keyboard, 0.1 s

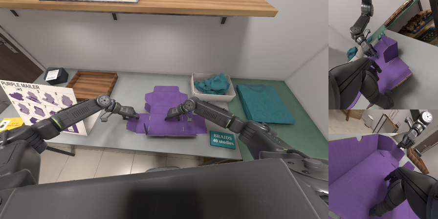R 53 650 334, 0 100 1, -100 0 4, 53, tips 12 -5 104, 10 84 105, 5 37 61, -8 34 55, -17 33 49. L -196 610 316, 11 99 0, -99 11 0, 31, tips 13 -9 91, 13 -69 92, 5 -36 62, -8 -34 56, -18 -33 50. Base. Head -6 57. Camera 663, 0 84 54, 100 0 0

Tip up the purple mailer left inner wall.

R> x4 L> d10 r4 x7
